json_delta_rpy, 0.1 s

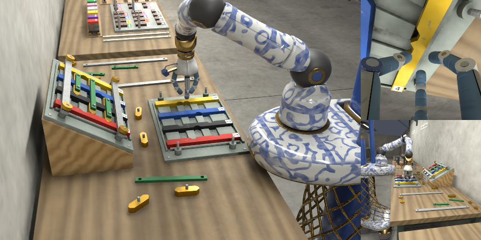R 342 -376 60, -3 -10 -99, -8 -99 10, 30, tips 0 -24 146, 19 11 147, -19 11 147. Base. Camera 621 1040 784, -15 -85 -51, -98 18 0

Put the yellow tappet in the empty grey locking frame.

{"arm": {"position": {"x": 0.5, "y": 20.2, "z": 1.9}, "rotation": {"roll": 2.9, "pitch": 0.0, "yaw": -4.2}, "grip": 0.14}}
